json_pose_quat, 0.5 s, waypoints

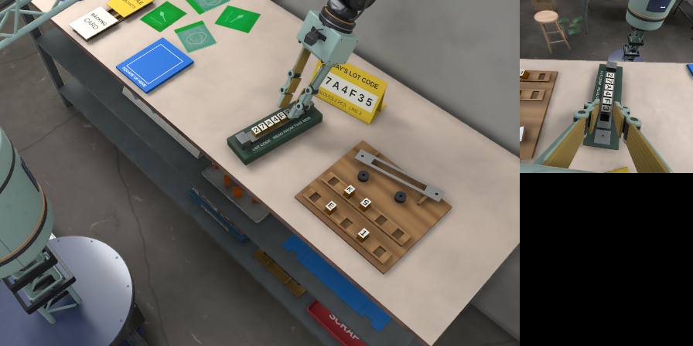R 755 -311 906, -52 6 -85, 12 99 0, 35. Base. Camera 67 -990 1986, 37 44 -82, 74 -67 -3
{"arm": {"position": [0.755, -0.311, 0.906], "rotation": [0.274, -0.058, -0.960, -0.017], "gripper": 0.035}, "base": [0.000, 0.000, 0.000]}

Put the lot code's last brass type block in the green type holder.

{"arm": {"position": [0.742, -0.385, 0.936], "rotation": [0.255, 0.128, -0.954, 0.088]}}
